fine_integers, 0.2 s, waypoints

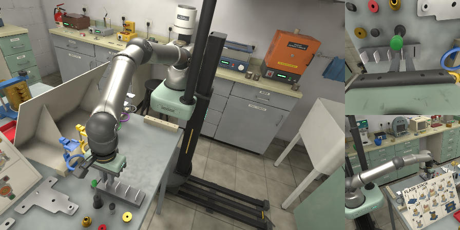R 51 698 50, 0 0 -100, 100 1 0, 14. Base. Camera -189 986 591, 18 -79 -58, -94 -32 14
5124,69778,4984,-22154,-22268,-27,1368,0,0,0

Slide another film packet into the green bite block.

5116,69777,4997,-22236,-22158,-83,0,-63,0,0
